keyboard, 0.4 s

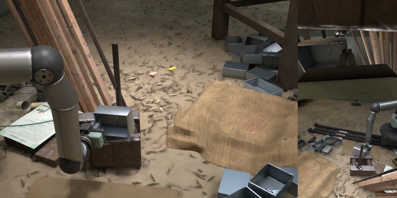R -195 756 1124, 26 -1 96, -96 8 26, 4. Base. Camera 951, -1 51 86, 100 2 0

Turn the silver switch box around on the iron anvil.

> f11 i1 e1 j4 x4
